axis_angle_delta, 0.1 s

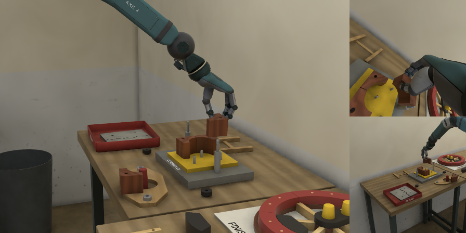R 714 -350 1013, -1 -1 -100, 88 -47 -1, 17, tips 16 31 124, 23 62 125, 8 64 125. Base. Camera -231 -1350 1361, 60 76 -24, 79 -62 0

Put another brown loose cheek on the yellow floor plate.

position: 1.1 0.1 -3.2; rotation: -0.13 -0.98 -0.13 0.8; gripper: 0.2; thumb: 0.3 3.2 -1.5; index: -0.2 -1.5 -0.6; middle: -0.3 -2.0 -0.9
base: 0.0 0.0 0.0
